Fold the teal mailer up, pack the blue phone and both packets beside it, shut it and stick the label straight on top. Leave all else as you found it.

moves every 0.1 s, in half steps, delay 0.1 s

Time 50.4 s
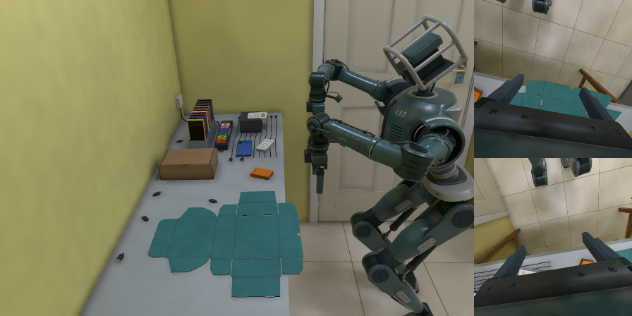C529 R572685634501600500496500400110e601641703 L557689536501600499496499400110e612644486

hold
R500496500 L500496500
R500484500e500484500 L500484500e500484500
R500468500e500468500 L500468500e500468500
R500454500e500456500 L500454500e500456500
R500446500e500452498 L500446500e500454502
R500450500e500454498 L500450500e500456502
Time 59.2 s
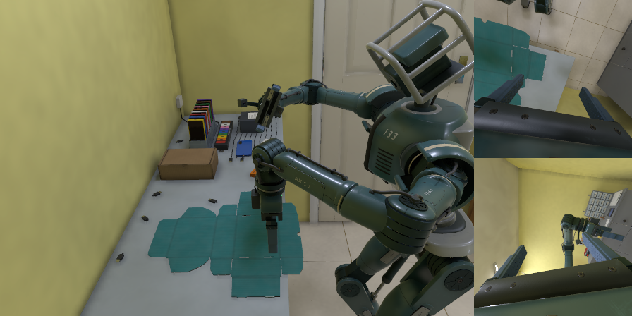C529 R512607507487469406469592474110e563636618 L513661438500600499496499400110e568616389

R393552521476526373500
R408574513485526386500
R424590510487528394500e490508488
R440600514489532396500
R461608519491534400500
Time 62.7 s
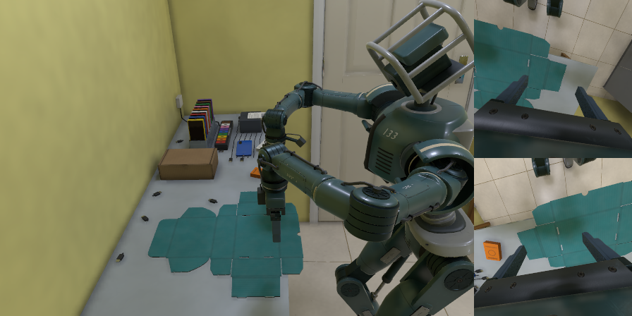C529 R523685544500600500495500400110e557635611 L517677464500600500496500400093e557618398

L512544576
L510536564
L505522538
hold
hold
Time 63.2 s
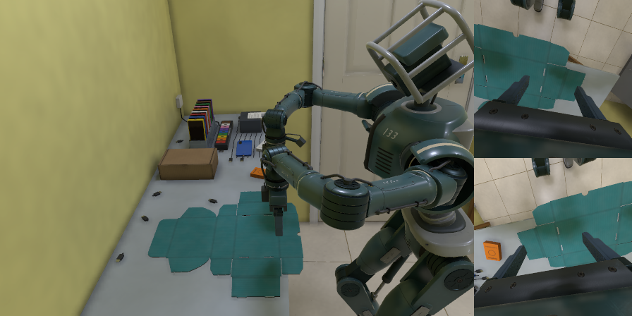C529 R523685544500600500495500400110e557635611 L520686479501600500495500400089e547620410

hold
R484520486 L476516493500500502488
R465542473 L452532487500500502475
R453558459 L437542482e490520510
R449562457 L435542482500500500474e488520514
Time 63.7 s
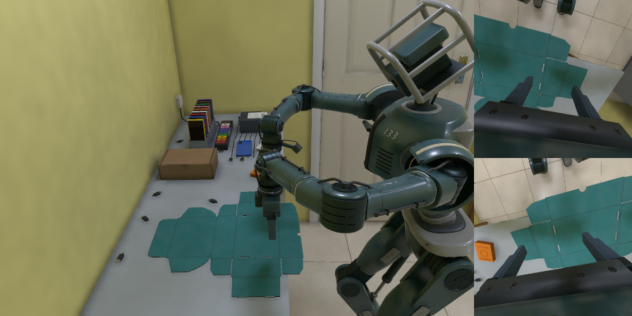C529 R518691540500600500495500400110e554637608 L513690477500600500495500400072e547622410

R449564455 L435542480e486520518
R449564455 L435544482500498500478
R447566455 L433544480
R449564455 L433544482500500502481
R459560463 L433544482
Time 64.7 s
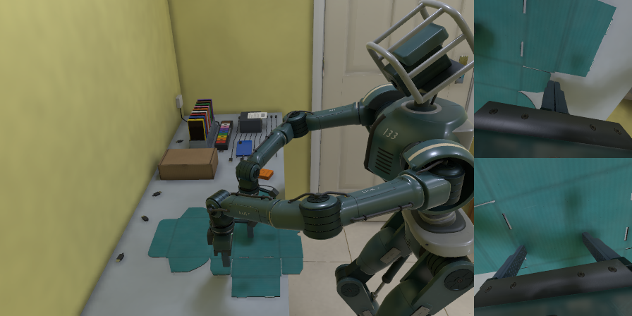C529 R499721524500600500495500400110e545653582 L479713467500600500495500400000e539638425

R500520500 L474544495
L488540496
L496538498e498514512
L498534500
L498520502
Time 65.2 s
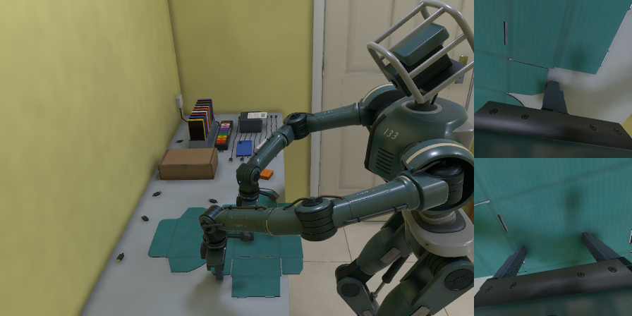C529 R499723523500600500495500400110e545654582 L474724466499600500495500400000e538645432

hold
hold
R500516500 L498510504
R500520500 L498504506
R500524500 L498502512
R500528502 L498502518
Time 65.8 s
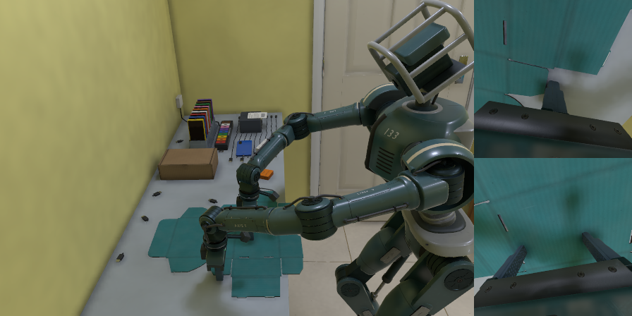C529 R499723523500600500495500400110e545654581 L474724466499600499495499400000e537646433

R500530502 L500502516
L499504520
hold
hold
L500504518504500498500
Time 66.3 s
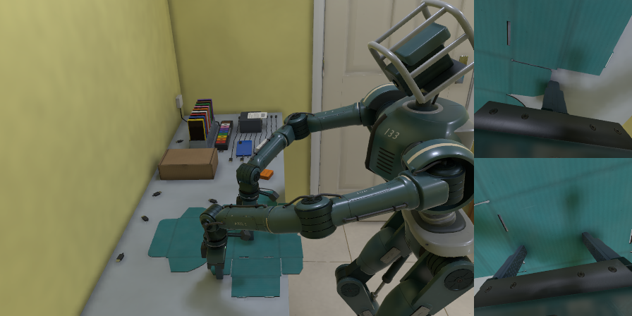C529 R499723523500600500495500400110e545654581 L474724467499600498496498400000e537646435

hold
L500502518506502498500
L500496516520502497500
L500486514534502497500
L500482512540500497500
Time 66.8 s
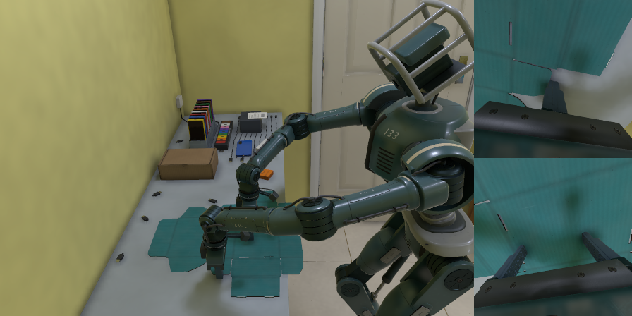C529 R499723523500600500495500400109e545654581 L474723467499600505496505400000e537646433

L500482512542500497500
L500486514542502497500
L500488516540502497500
L500490518540502497500
L501492522540500499500
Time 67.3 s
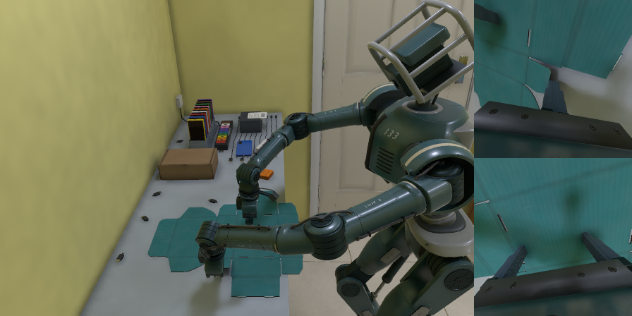C529 R499723523500600500495500400109e545654581 L474719469501592539496539408000e541650423

L501498532534500499500
L501498546524502497500e502514508
Re500506496 L499490546506500498500e492492512
L499480544490500500500
L499478546476500501500
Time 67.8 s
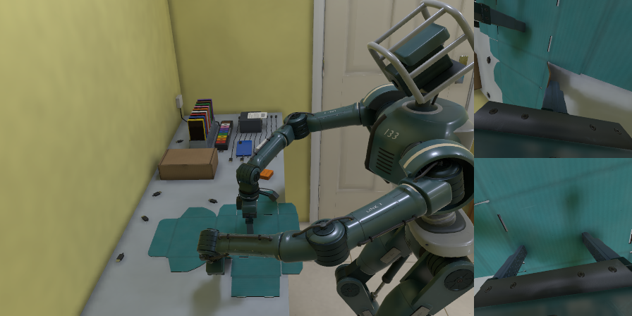C529 R499723523500600500495500400109e545654581 L475716477502583555497555417000e542654422

L499484550468500501500
L500498556466500501500
L499512554468500501500
L499530548470500499500
L499540540468500499500
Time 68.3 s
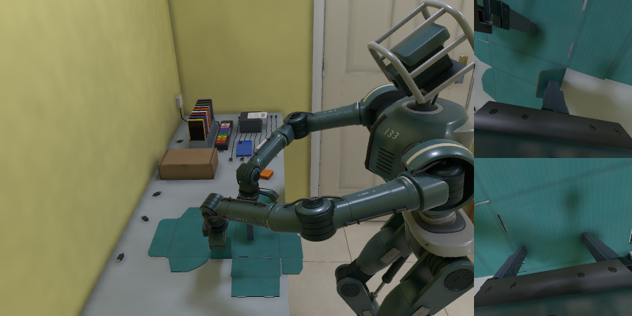C529 R499723523500600500495500400109e545654581 L475715491500595530496530405000e537646434

L499546528468500501500
L498540516472500501500
L498526506484500500500
hold
L498510502
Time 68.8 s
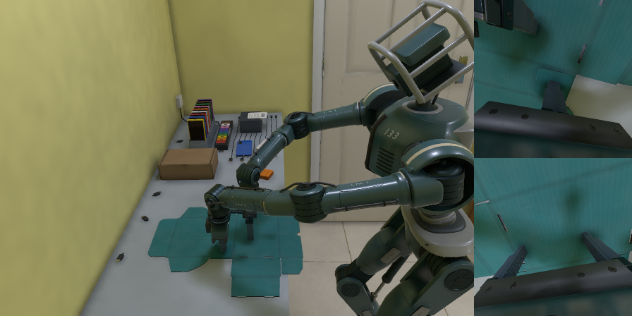C529 R499723523500600500495500400109e545654581 L476722496499600508496508400000e536648452

hold
L500508500
L512492488502500502500e499480452
L529476471504500506500e498460410
L543460459506500510500e507446384
L555454456506500512500
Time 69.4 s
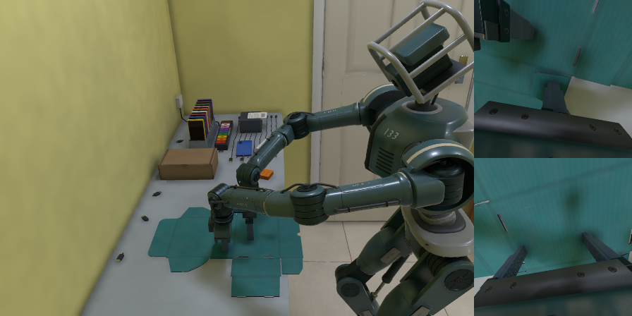C529 R499723523500600500495500400109e545654581 L479720493497600509495509401000e536644443

L571462464502500516500
L585478478499498520500
L596494489495498524500
L600502495493498524500
L600504499491498524500e511478478
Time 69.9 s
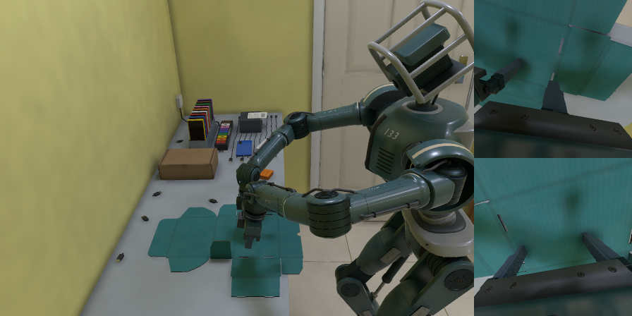C529 R499723523500600500495500400109e545654581 L499711485479597510495509401000e542632418

L600506501491498524500e504490494
L598512503493498526500e496504508
L594520507495496524500
L586528514497498524500
L579538518499498522500
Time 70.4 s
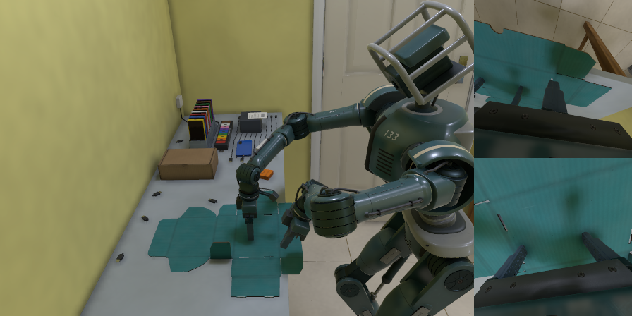C529 R499723523500600500495500400109e544654582 L526713486456590503495501400000e542631417

L569546520499498520500
L559548520501500520500e484570570
L536548515500500518500e492560558
L508546508500500514500
L482534502500500510500
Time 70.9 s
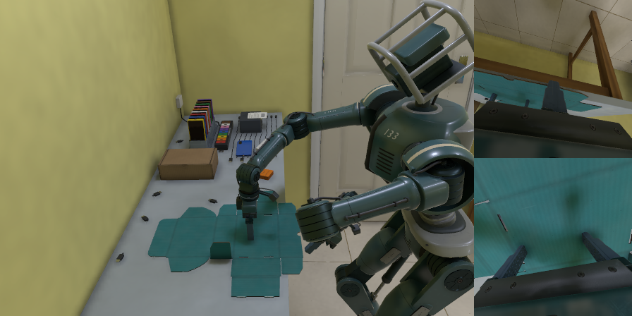C529 R499723523500600500495500400109e545654581 L543723490440580502496500400000e538648433

L470514501
L472492501500500502500
L480476501
L482466500e496468490
L474460501500500498500e496456484
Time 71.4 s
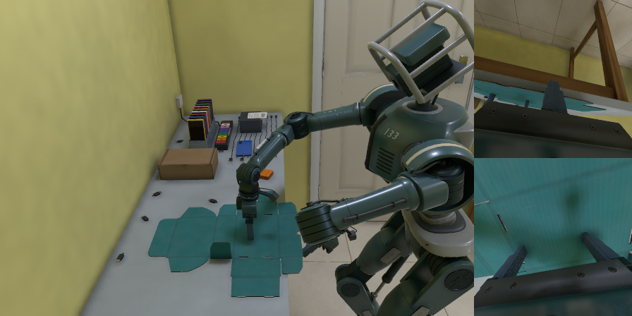C529 R499723523500600500495500400109e545654581 L539725491435576503496500400000e538649433

L462460503500500492500e499450476
L452460503500500484500e503440466
L442464504499500476500
L436468504499500470500
L432480504499500468500
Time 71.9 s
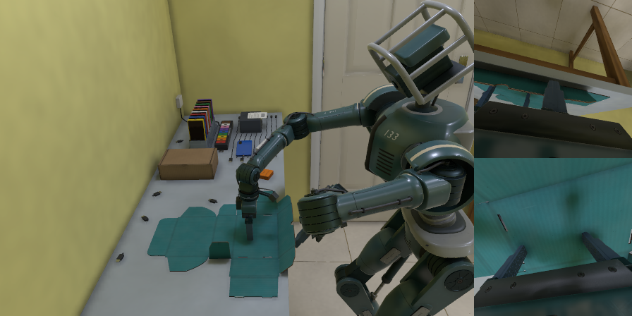C529 R499723523499600500494500400109e544654581 L531715491444583502495500400000e538636427

L430492504499500470500
L432508504501500472500e502488496
L436524504501500474500
L448536503499500476500
L464542503499500480500
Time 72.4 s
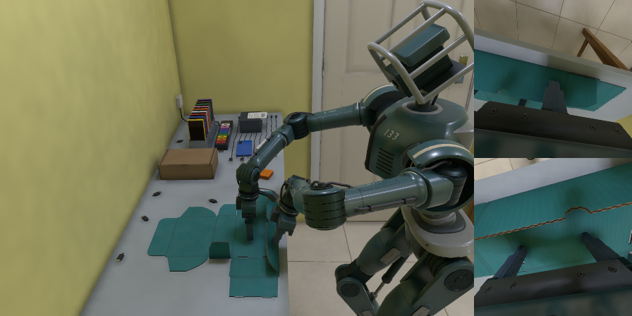C529 R499723523499600500494500400109e544654581 L515715492469595501495500400000e539631424

L474536503502500488500
hold
L490516494
L508490486500500502500
L527476467e515474464
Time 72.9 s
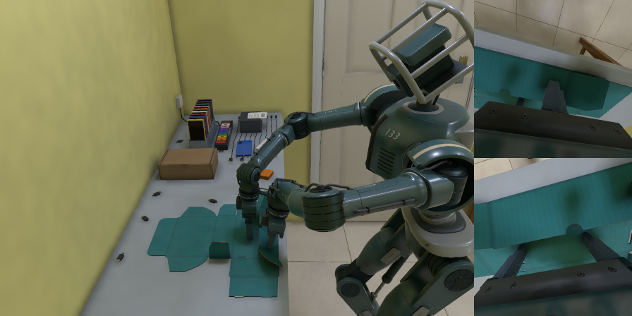C529 R499723523499600500494500400109e545654581 L513717492478598501495500400000e539633425

L543472449
L548484439
L544502433
L526514437
L501518448500500496500
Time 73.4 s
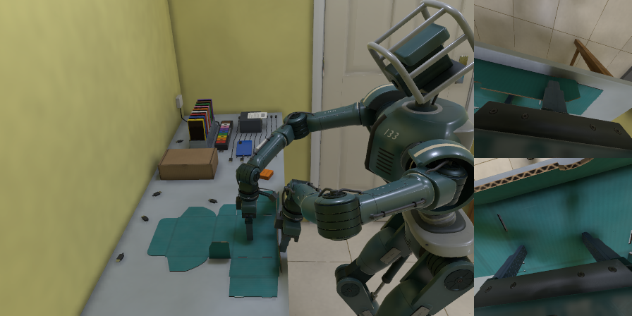C529 R499723523499600500494500400109e544654581 L523713479477597501495500400000e545629411

L473510469502500496500e514496482
L450500491504500498500
L438494512504500498500
L441492532506500500500
L453488547506502500500
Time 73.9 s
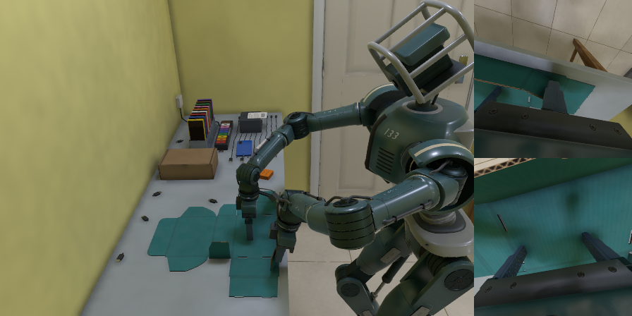C529 R499723523499600500494500400109e545654581 L517714473479598504495503400000e548629406

L468490559508502500500
L486496562508502500500
L502500564508502500500
L516504562506502500500e483502534
L530508555506500500500e485500534
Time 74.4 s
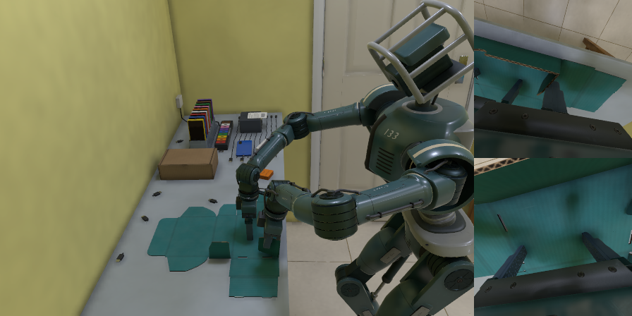C529 R499723523499600500494500400109e545654581 L511712487479597510494509401000e543630416

L537512543506500500500
L537512529506502500500
L524510515
hold
hold
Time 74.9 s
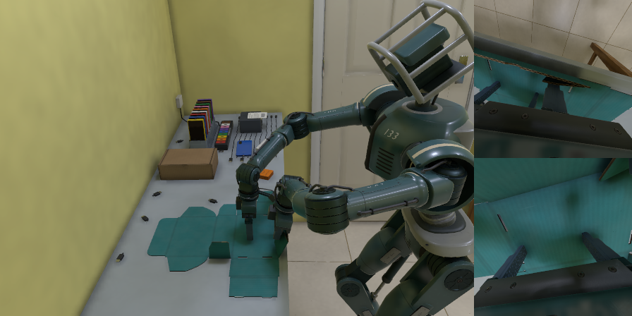C529 R499723523499600500494500400109e545654581 L519713497479597515493513401000e540631421

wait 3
L496504500
L496506500
hold
hold
L494498498500502498512
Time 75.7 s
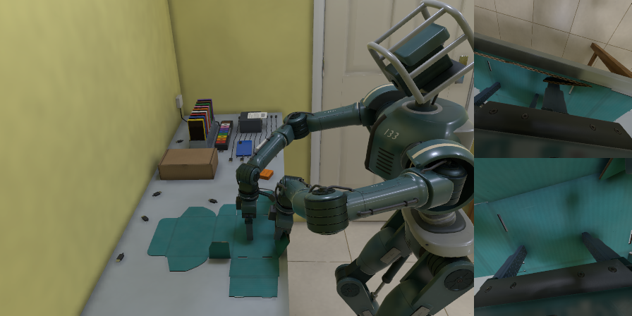C529 R499723523499600500494500400109e545654581 L519714497479597515493513401000e540632421

L482480492498514498500
L468458485496526498524
L461448481494534498500
L461450481494536496519
L462460483494538496500
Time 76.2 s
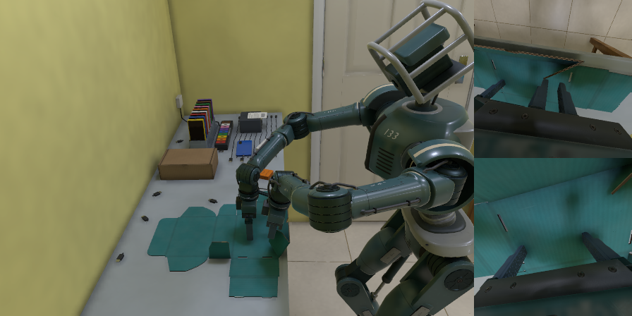C529 R499723523499600500494500400109e545654581 L514706495483597515477511403024e542628418

L460472485494538498511
L460486489494538500500e498494506
L462494493494538500509e494496514
L464500493492538498500
L464502495492536498509
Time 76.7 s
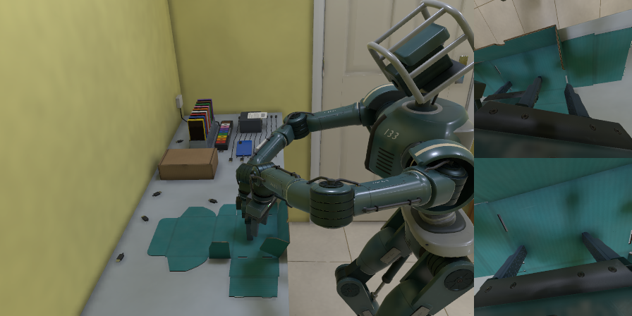C529 R499723523499600500494500400109e545654581 L504699491489598515446506416052e542625419

L462504495494536500500
L462504495494538500509
L462506495494538500500
L462504495494538500509
L464504495494536500500
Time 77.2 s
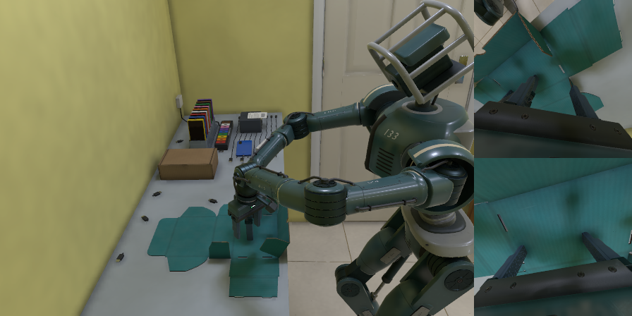C529 R499723523499600500494500400109e544654581 L495699490494599511421502439070e540628424

L464504495494536500509e491500528
L464506495492538500500e489502534
L462504495492538500509
L462504495494536498500
L462504493494536500509
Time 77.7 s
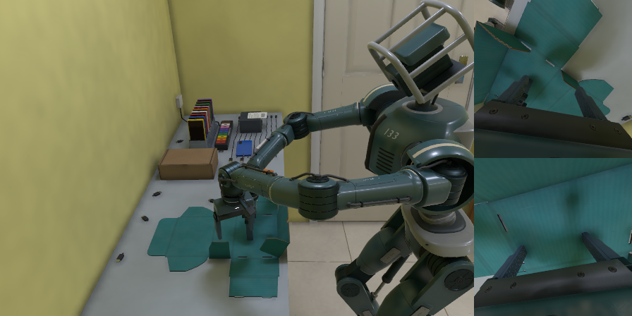C529 R499723523499600500494500400109e545654581 L486700488498600506405500469096e537630431

L462506495494538500500
L464510495494536500505
L468528495494530500500
L476546495496522502500
L486560496498514504500
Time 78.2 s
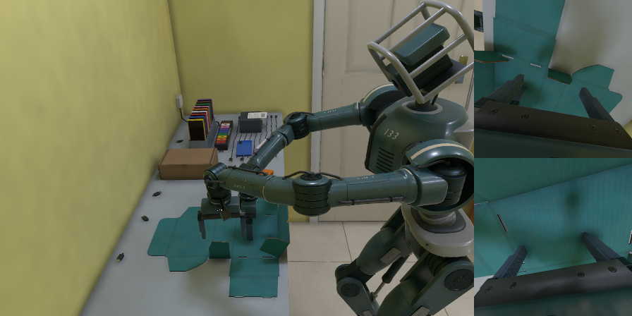C529 R499723523499600500494500400109e544654581 L477702487500600502400500500110e535634441

L492564498
L496564500500500504500e500524506
L498560500500498506500
L506536498500498516500
L516514496501500526500
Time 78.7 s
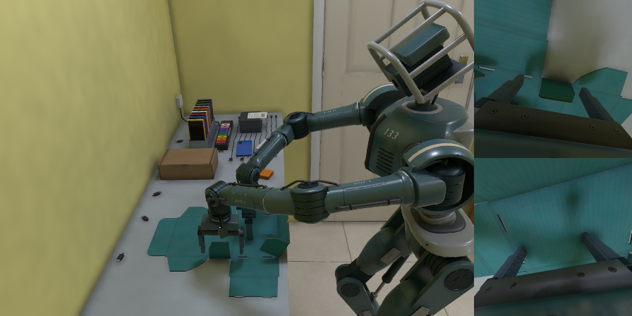C529 R499723523499600500494500400109e544654581 L476717486496600501400496506110e536642443

L518498498501500532500
L516494500503500530500
L520484501
L526474499500500498500
L528470499497500480500
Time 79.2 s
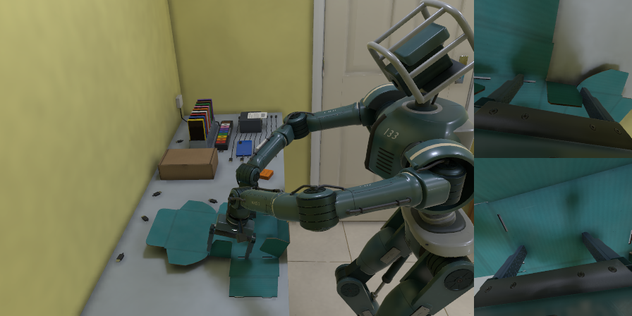C529 R499723523499600500494500400109e545654581 L480717486472596503404472506110e538636429

L530468499497500466500
L534472501497502458500e495492522
L534474501499502454500e493492530
L536476501499502454500e491500534
L536478501499502456500
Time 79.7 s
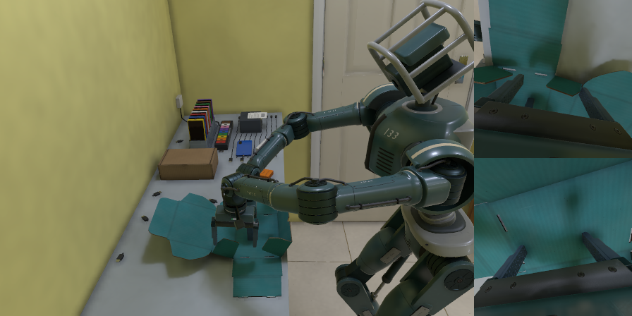C529 R499723523500600500495500400109e544653581 L487707485497600501400497506110e537632432

L542486499497502464500
L546492499497500474500
L552504499
L552512497
L548520495500502494500
